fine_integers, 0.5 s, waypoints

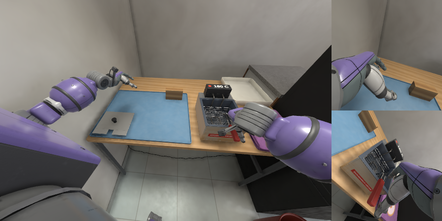R 485 -122 219, 18 -44 -88, 93 37 1, 66, tips 15 -9 124, 15 101 125, 6 43 74, -10 40 66. L 557 480 249, 59 -45 -67, -66 -75 -8, 47, tips 15 -6 125, 16 -91 125, 6 -44 74, -10 -41 66. Base. Head 26 45. Camera 95 35 613, 64 31 -71, 43 -90 0
48549,-12198,21929,15184,22370,-3725,6594,1498,-877,12398,1515,10097,12518,604,4338,7404,-1001,4010,6553,55719,48002,24877,24934,-9986,11558,4693,1527,-552,12485,1553,-9095,12531,608,-4394,7429,-994,-4057,6588,0,0,0,4468,7867

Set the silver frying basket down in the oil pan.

51312,-19773,27525,13958,24330,796,6575,1480,-835,12411,1516,10162,12497,605,4357,7383,-1006,4073,6512,48144,51617,17506,25134,-8455,12666,2502,1529,-1713,12380,1555,-7559,12473,608,-4393,7373,-992,-4057,6577,-1,-1,-1,4467,7865
